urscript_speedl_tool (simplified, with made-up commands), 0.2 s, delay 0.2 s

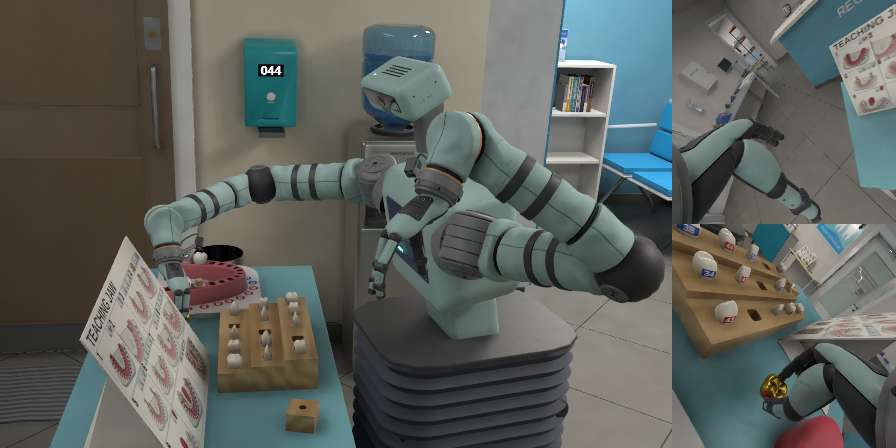R -310 690 1425, -1 100 0, 38 0 -92, 15, tips 13 18 104, 14 56 106, 6 37 55. L 96 376 907, 0 100 0, 69 0 73, 81, tips 13 10 103, 18 -89 104, 3 -90 105. Base. Camera 736, 1 32 95, 100 -3 0

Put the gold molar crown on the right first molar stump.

right: speedl(in_tool([0.048, -0.048, -0.059, 0.00, 0.00, -1.56]), a=5)
right: rq_move(254)
right: set_thumb([0.000, 0.000, 0.000])
right: set_index([0.000, 0.000, 0.000])
right: set_middle([0.000, 0.005, -0.007])
left: speedl(in_tool([0.000, 0.000, 0.000, 0.00, 0.00, 0.00]), a=5)
left: rq_move(0)
left: set_thumb([0.000, 0.000, 0.000])
left: set_index([0.000, 0.000, 0.000])
left: set_middle([0.000, 0.000, 0.000])
set_base([0.000, 0.000, 0.00])
